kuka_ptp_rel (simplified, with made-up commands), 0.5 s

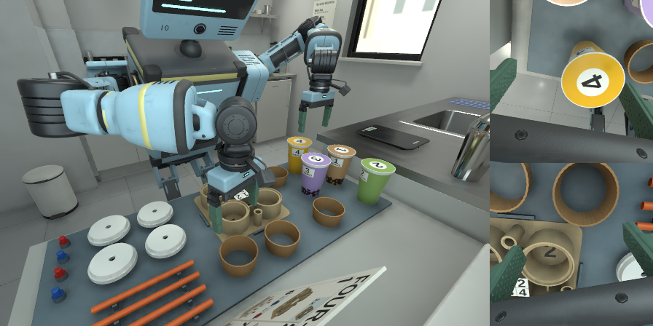R joints 127 24 -98 82 -82 87 -138, 574 -122 123, -1 0 -100, 26 -97 0, 104. L joints 1 128 31 122 -63 70 -136, 418 311 192, 1 0 -100, -5 -100 0, 110. Torso joints 379. Base. Camera 883 -322 446, -71 51 -48, 58 82 1

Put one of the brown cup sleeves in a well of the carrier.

R: PTP_REL {A1 -3.49, A2 0.20, A3 -0.93, A4 -4.72, A5 -2.20, A6 -2.72, A7 -6.82}
